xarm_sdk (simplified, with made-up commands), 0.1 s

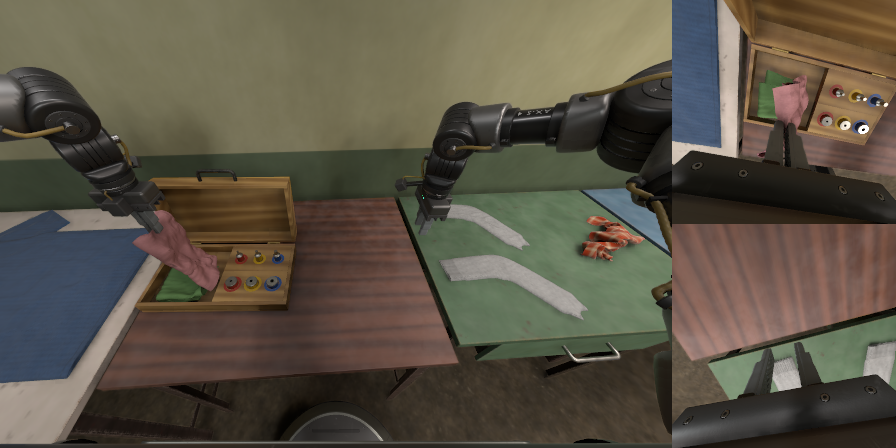R 583 -245 172, 0 0 -100, 100 1 0, 29. L 514 445 238, 0 0 -100, 1 -100 0, 4. Base. Head 0 45. Camera 132 0 632, 71 0 -71, 0 -100 0
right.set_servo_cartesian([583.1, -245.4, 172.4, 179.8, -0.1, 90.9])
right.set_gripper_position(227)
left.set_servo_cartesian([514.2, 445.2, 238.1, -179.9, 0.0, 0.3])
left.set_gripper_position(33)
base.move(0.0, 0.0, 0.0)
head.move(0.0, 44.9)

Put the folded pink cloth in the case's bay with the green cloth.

right.set_servo_cartesian([583.1, -245.6, 172.3, 179.8, -0.1, 90.9])
left.set_servo_cartesian([513.4, 476.3, 212.9, -179.7, -0.1, 0.5])
left.set_gripper_position(0)
base.move(0.1, 0.0, 0.0)
head.move(0.1, 45.0)
